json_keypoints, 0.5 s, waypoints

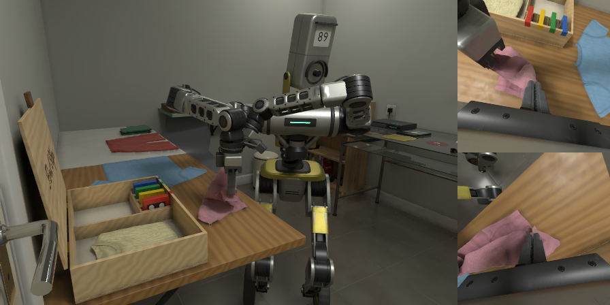R 446 -216 81, -4 -1 -100, 97 22 -4, 2. L 319 -242 130, 36 -51 -78, -81 -58 0, 2. Base. Camera 1257 -110 423, -95 -14 -27, -14 99 1
{"right": {"points": [450.1, -215.6, 200.4, 434.9, -218.7, 80.9, 456.5, -213.8, 80.1]}, "left": {"points": [275.2, -181.5, 223.5, 309.7, -248.6, 129.5, 327.8, -235.7, 129.6]}, "base": [0.0, 0.0, 0.000]}

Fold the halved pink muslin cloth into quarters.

{"right": {"points": [467.2, -231.7, 239.4, 451.7, -231.8, 119.8, 475.5, -232.1, 119.1]}, "left": {"points": [286.6, -167.1, 253.6, 319.0, -232.7, 157.7, 338.8, -218.5, 157.8]}, "base": [0.1, 0.0, 0.000]}
